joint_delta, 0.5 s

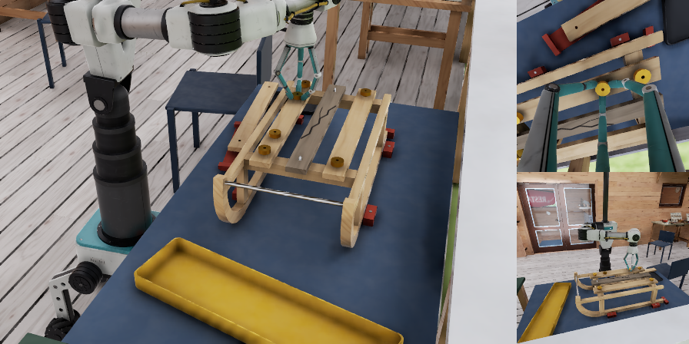R joints 102 19 -94 85 -84 89 -151, 536 41 186, 0 0 -100, 80 60 0, 24, tips 0 -19 198, 16 9 199, -16 8 199. Torso joints 291. Base. Camera 795 -1445 907, -20 82 -54, 97 24 1

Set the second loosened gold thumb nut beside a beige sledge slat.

R518505511491516520504504t500497500i501501500m498502500 B500500500
